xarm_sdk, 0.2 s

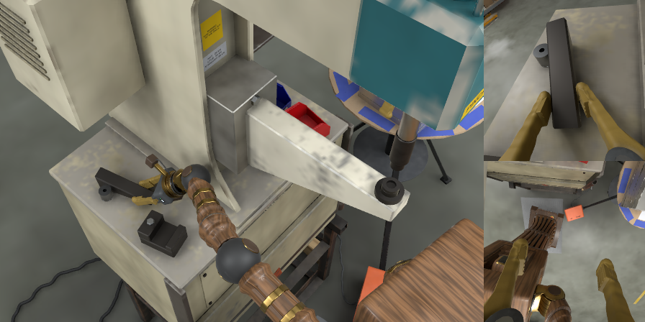R 382 -206 376, -1 0 -100, 0 -100 0, 100. L 764 295 22, 63 47 -62, 59 -81 0, 36. Camera -105 572 1355, 48 -33 -81, -61 -79 -3
right.set_servo_cartesian([382.1, -205.6, 375.6, 180.0, 0.8, 0.1])
right.set_gripper_position(850)
left.set_servo_cartesian([763.6, 294.8, 22.4, 180.0, -51.9, 36.4])
left.set_gripper_position(303)

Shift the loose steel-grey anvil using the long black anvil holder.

right.set_servo_cartesian([380.6, -205.4, 376.2, 180.0, 0.7, 0.1])
left.set_servo_cartesian([750.6, 300.9, 24.2, 180.0, -51.7, 39.9])
left.set_gripper_position(0)
